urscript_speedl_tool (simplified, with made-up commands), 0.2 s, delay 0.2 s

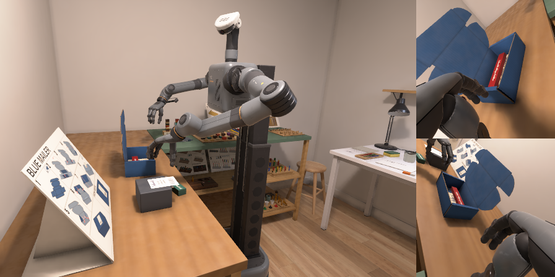R -326 281 1467, -8 98 -15, -46 -17 -87, 50, tips 17 14 123, 27 80 125, 6 80 124, -13 40 67. L -184 348 955, -19 98 -2, 86 15 -49, 86, tips 17 5 124, 28 -98 125, 6 -98 125, -17 -98 121. Base. Camera 452, 1 25 97, 100 -4 0

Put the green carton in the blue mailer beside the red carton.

right: speedl(in_tool([0.000, 0.000, 0.000, 0.00, 0.00, 0.00]), a=5)
right: rq_move(123)
right: set_thumb([0.000, 0.000, 0.000])
right: set_index([0.000, 0.000, 0.000])
right: set_middle([0.000, 0.000, 0.000])
right: set_ring([0.000, 0.000, 0.000])
left: speedl(in_tool([-0.014, 0.087, 0.002, -0.06, 0.03, 0.25]), a=5)
left: rq_move(27)
left: set_thumb([0.000, 0.000, 0.000])
left: set_index([0.000, 0.000, 0.000])
left: set_middle([0.000, 0.000, 0.000])
left: set_ring([0.000, 0.000, 0.000])
set_base([0.000, 0.000, 0.00])
